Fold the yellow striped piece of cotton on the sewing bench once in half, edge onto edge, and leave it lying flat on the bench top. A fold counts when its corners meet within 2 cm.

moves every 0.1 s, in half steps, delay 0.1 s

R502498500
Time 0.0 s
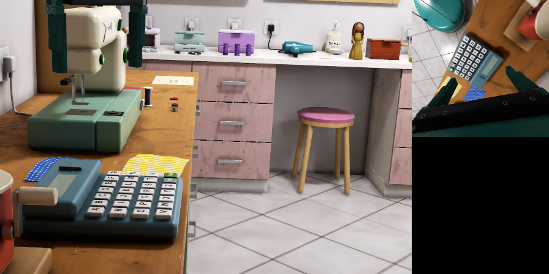C514 R464524444500600500430500429110e519456440

R502500504500506502500
R504506514501516506493
R505512522499528508500
R506518532499538510487
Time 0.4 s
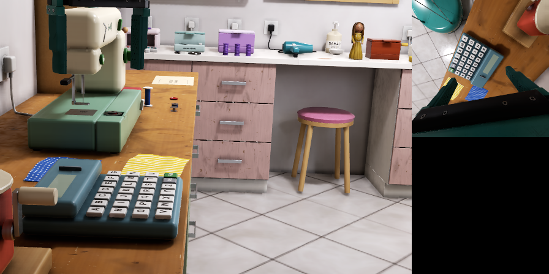C514 R464525445498600500424498435110e520457440

R507526541497548512500
R510530549496556515495
R511524545496550515500
R510516531497534510500
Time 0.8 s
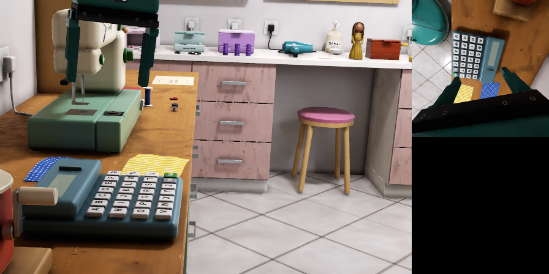C514 R466531455489599499407489466092e526464442

R506512521497524506500
R506510519497520506500
R506510521497520506500
R506508519497520506494
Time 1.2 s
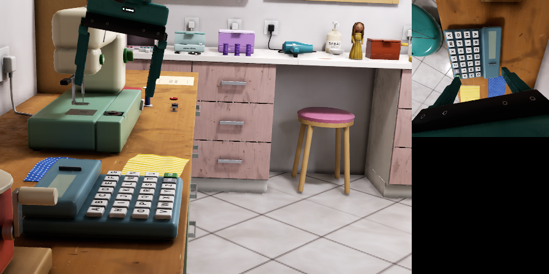C514 R467534460483599499403483484092e530466444

R501504522497520506500
R500500518497518506500
R507506509498512504500
R511510507498508502500e513632581
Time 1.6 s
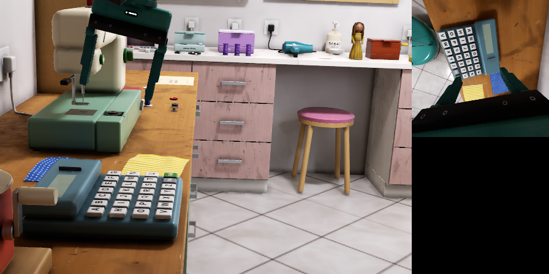C514 R467535464479598499402479498086e532469446

R513512505498508502500e516610589
R520530500498506500500e518596583
R524540499498508498500e518582572
R521528504496510500500e517552556
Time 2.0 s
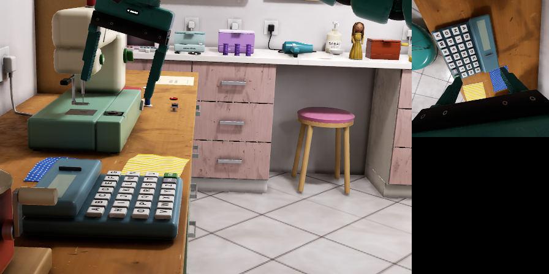C514 R467535466476597500403476505086e534484456

R511514509496510502500e510526537
R505508509496510502500e506518532
R506508515494514503496e509520541
R512520535491530507500e524536572
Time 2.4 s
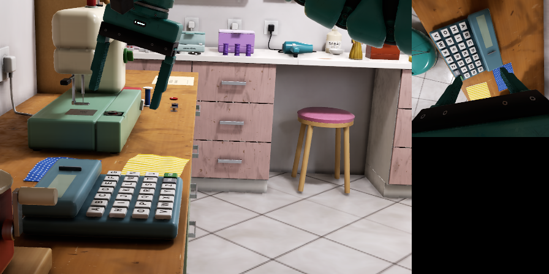C514 R469538468475597500404475513086e537492466

R520532552485546512491e540548600
R525538562482554514500e549554611
R528540565478556515496e551558611
R530544565476556515500e556566604
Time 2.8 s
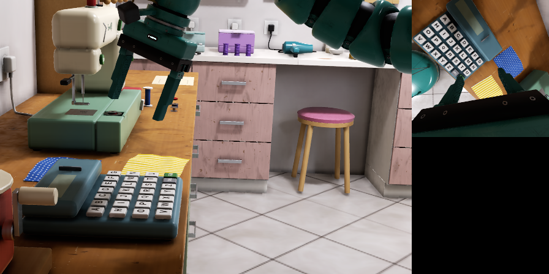C514 R473545480467594500416471547073e544501484

R532542569474554517496
R539542572472554517500
R547544575472554515496
R555546578469554514500
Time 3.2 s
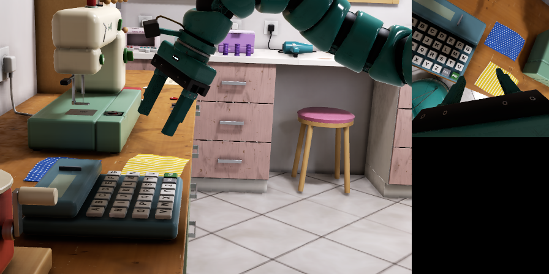C514 R480554494456590498446475580065e558512504

R557548578468552516500e592566564
R548538565473542513500e577562543
R535528542481526508500e551556520
R524520531486518504500e529554503
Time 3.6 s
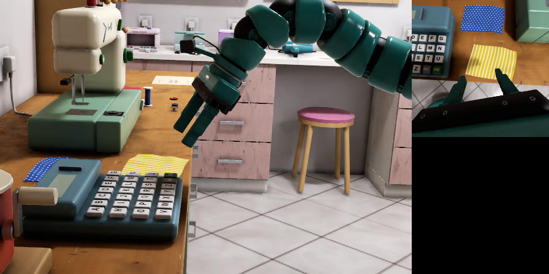C514 R491563509446584497477489597065e576524517

R521516526489518505497e521554494
R521512528489518505500e523548491
R521514526489516505500e521540492
R514512517492510503500e513526494
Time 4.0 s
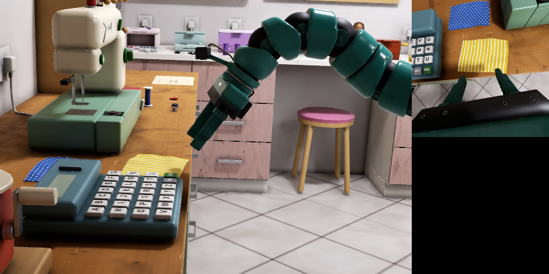C514 R495566516443582496490498600062e582534516

hold
hold
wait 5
R502498496
R501498494
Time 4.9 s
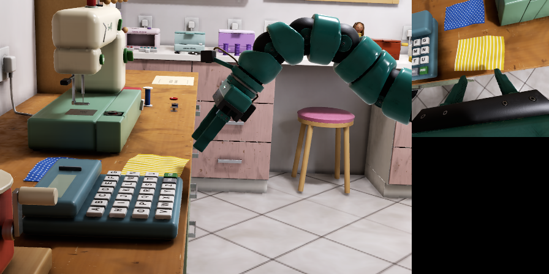C514 R497568517442581496493500600062e584538516

hold
hold
hold
R488500499500498500500
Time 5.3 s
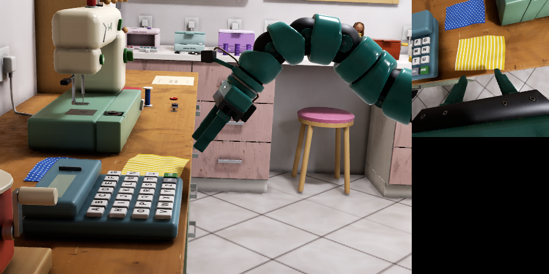C514 R497568517442581496493500600062e584538515

R474502499
R462504498500496500500
R456508499
R452514500502496500500
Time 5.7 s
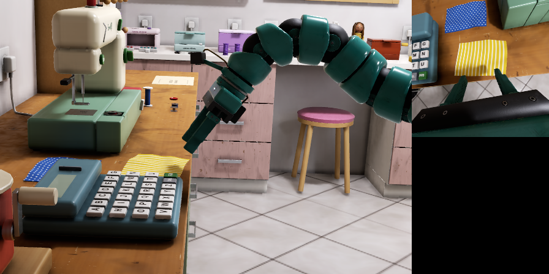C514 R491569517442582494491501600062e580537515

R452522500502496500500
R458528499
R466534500
R476532499500500502500
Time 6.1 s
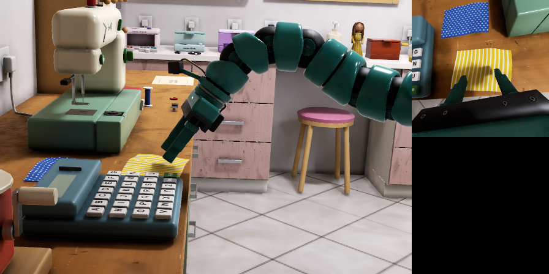C514 R481575517443582493489500599062e571537513

R486528500
R496520500
R498514498
hold
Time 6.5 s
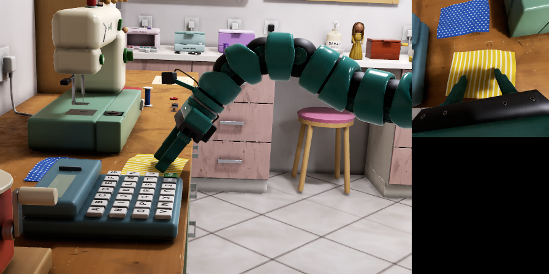C514 R479579517442581494489500599062e569539511

hold
hold
R500510500500502498500
R500504500500506498500
R502502502500512498500
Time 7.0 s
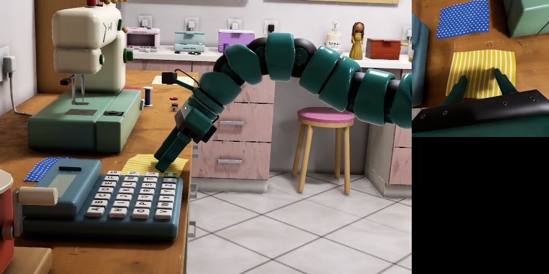C514 R479579517442581494490500599062e569539511

R506504501500518498500
R508506503500522500500
R510506503500524500500
R511508505500526498500
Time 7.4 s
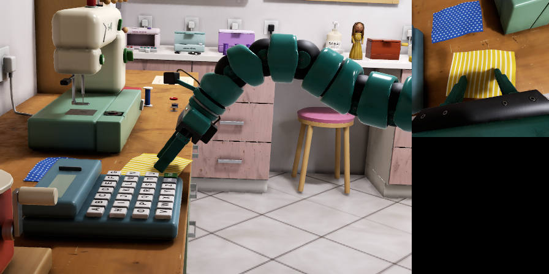C514 R479579518441581501502500600062e570540509

R511508505500524498500
R509508505500522498500
R508508503500518498500
R506508501500512498500
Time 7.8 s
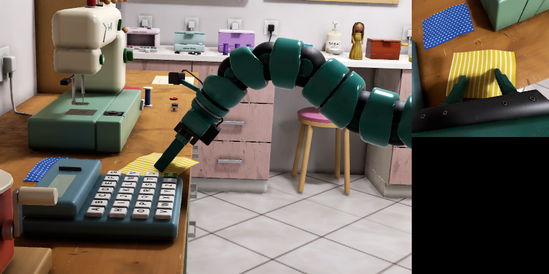C514 R481579519442581510518500598062e568546498

R504508502
R504508502
hold
hold
R504496502498504498500e492498487
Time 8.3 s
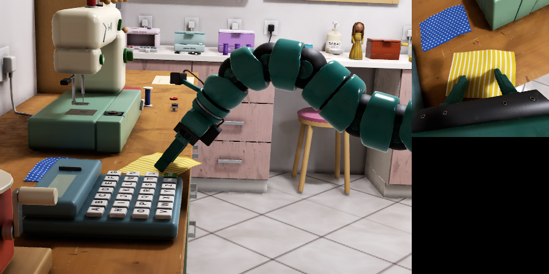C514 R481579519442581512521500598062e567546494

R506484503494510503497e493498475
R511474505489520511500e499500456
R519470504484530518491e505500435
R525478503482538522500e508500416
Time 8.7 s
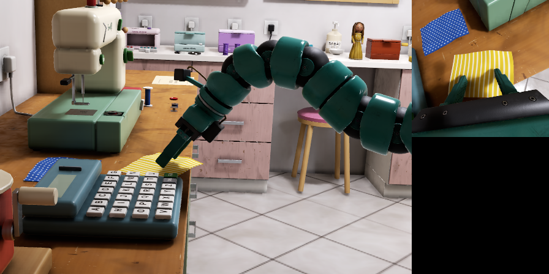C514 R483576520441579513528505596062e567546489

R527488505483542524500e509494406
R527490507483544526493e509482402
R529492507481546528500e511472404
R531494505481546530500e514466410
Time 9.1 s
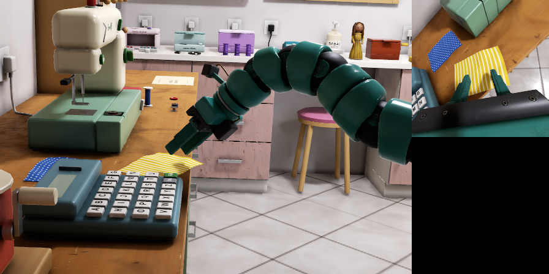C514 R488572521432571521551524582046e569545470

R533496504478546537495e521464419
R533496504473546545500
R535502504468544554500
R533508504464538558500
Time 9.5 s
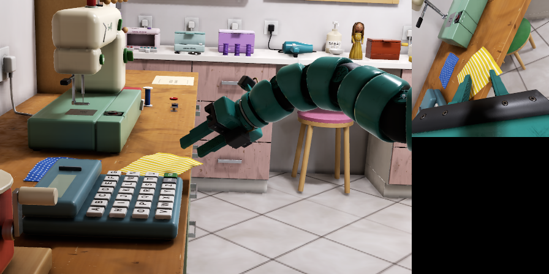C514 R495571522425556534564553556041e573538453

R529514505462532559497e548552480
R520520502462524559500e543564491
R514526498464518556500e530556497
R505530506470514552500e515552506
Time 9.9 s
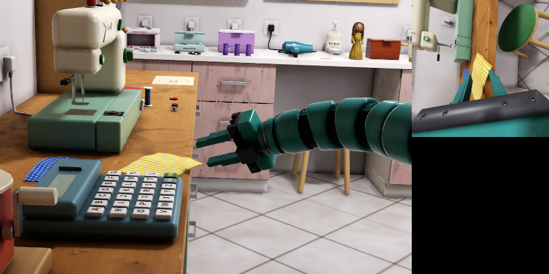C514 R501575523415532541544587522038e582546449

R493534509477508545500e502550518
R482520516489504529500e493536527
R474504517498502514500
R475498511
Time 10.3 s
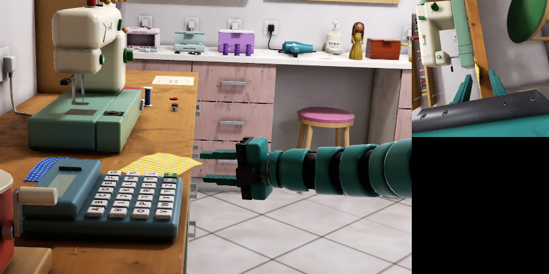C514 R500581526411512544515599504038e583556451

R483498506
hold
hold
R500498498
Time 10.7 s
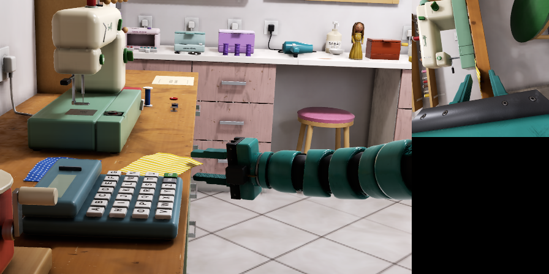C514 R496581528411510544513599504038e582557455

hold
hold
hold
R500500498500500500462
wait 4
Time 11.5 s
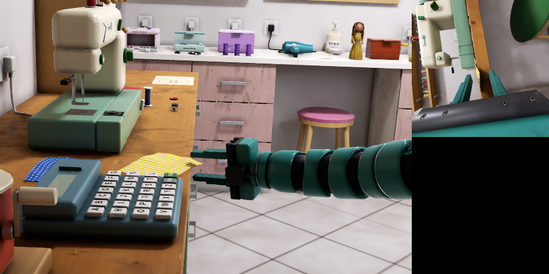C514 R496581528411510544514599504035e582557455

hold
R500504498504500498500
R498494496513498494500
R495480494525498489500
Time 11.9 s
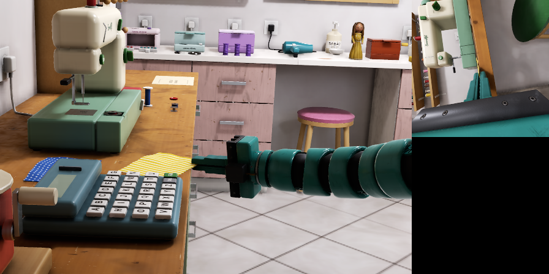C514 R496580528411509544512599505002e582557455

R493470495540496483500
R493462491556496479500
R488456487570496476500e522520501
R482452482579496473500e525526505
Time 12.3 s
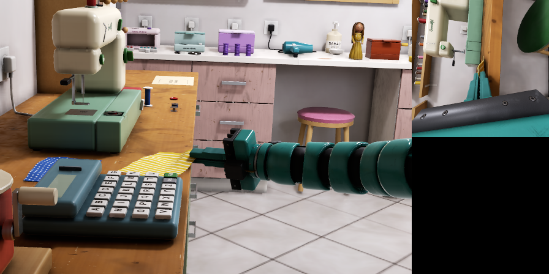C514 R494575527410507544523592532002e583557454

R477454476583498468500e523526507
R474460469583498466500e521524510
R474466465582500464500e515516504
R475476461582500462500
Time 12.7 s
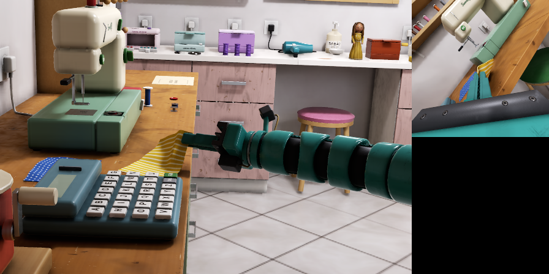C514 R490566522410502544538552577002e588562455

R475484457580500461500
R475490455580498459500
R479500456577498455500
R481506456575496453500
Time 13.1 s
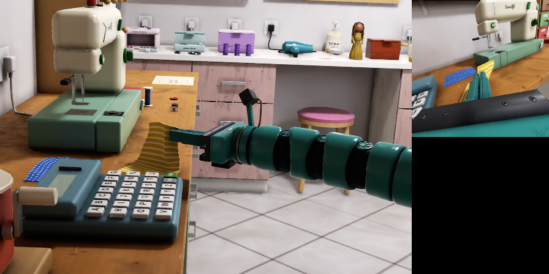C514 R485563514410502544543488589002e588563453

R485514457575494449500
R487524461572492447500
R492530469570490448500
R495532474568488448500
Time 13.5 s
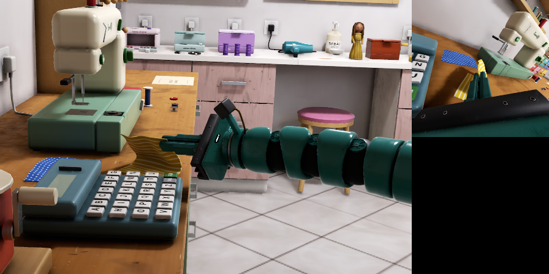C514 R481566505411510544525431568002e585558446

R498532482561488453500
R501528488550488460500
R501520494535490470500
R500514496522494479500
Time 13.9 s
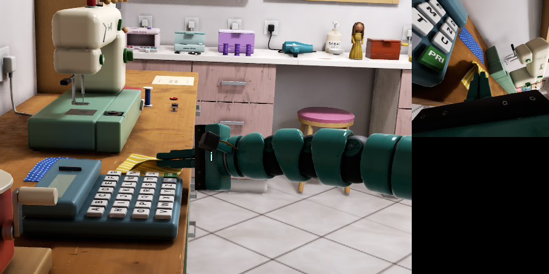C514 R481572501412521543492405531002e583555442

R500508496511496489500
hold
hold
hold
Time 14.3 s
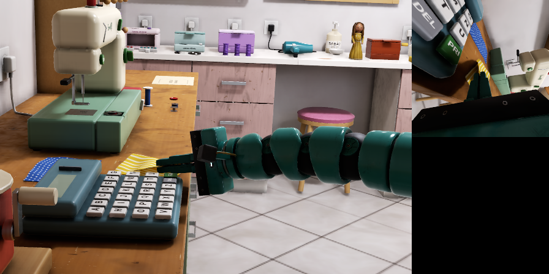C514 R481574501413525543482404520002e582554442

R500500502
R499500506500500500511
hold
R500498500
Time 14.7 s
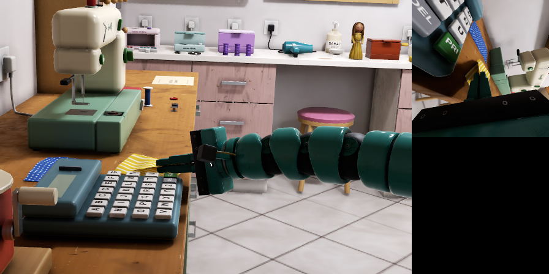C514 R480574502413525543482404520002e582554443

hold
hold
hold
R502498498
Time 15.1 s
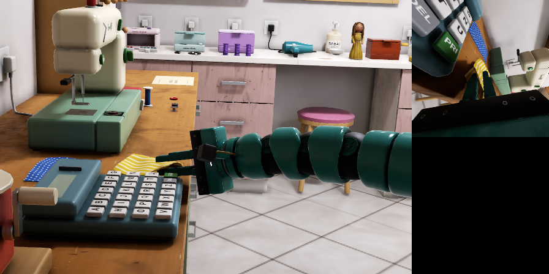C514 R480574502413525543482404520013e582554443

R513496492
R524494485
R538492480e538508480
R548490480502500500508e546508479
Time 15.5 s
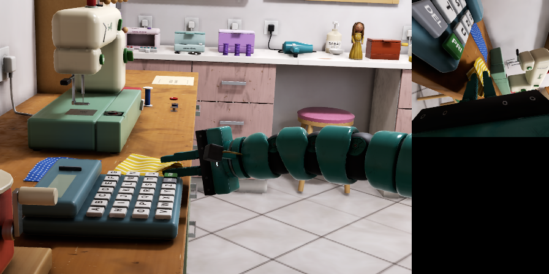C514 R484574500413525542482404520013e584554441

R546486483
R541482491500502500530
R530478499
R523476503500500502516
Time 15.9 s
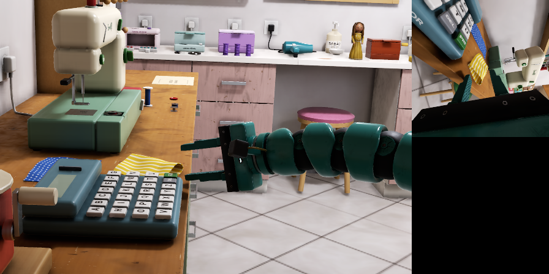C514 R493571497413525543482404520043e593554437

R513480509
R507490505
R502496502
hold
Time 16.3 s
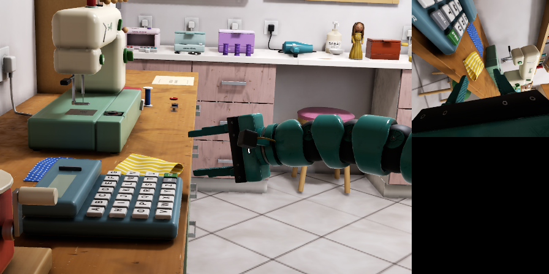C514 R496567499413524542483404520058e595554437

hold
hold
hold
hold
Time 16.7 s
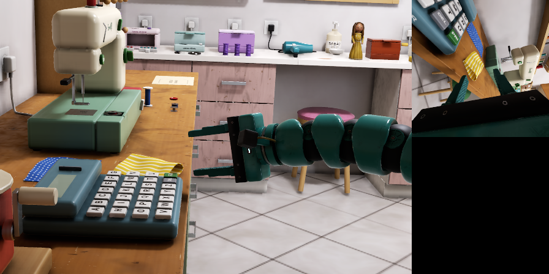C514 R496567499413524543483404520058e595554437

hold
hold
hold
hold
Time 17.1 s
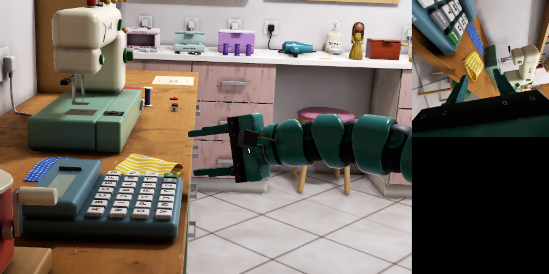C514 R496567499413525543483404520058e595554437

done
